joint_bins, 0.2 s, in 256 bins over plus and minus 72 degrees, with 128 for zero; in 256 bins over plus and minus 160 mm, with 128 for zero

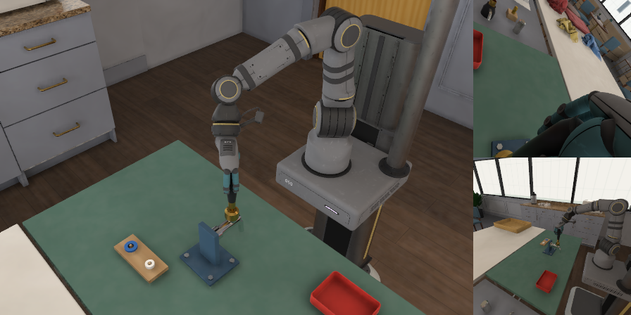R joints -44 -1 -59 112 37 56 -79, 443 -11 214, -2 -1 -100, 71 70 -2, 18, tips 12 24 104, 22 54 106, 3 54 105. Torso joints 502. Base. Camera 943 516 899, -54 -55 -64, -72 70 0

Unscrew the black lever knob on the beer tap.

146 152 135 108 140 165 89 9 128 128 128 128 127 127 128 128 128 128 128 128 128
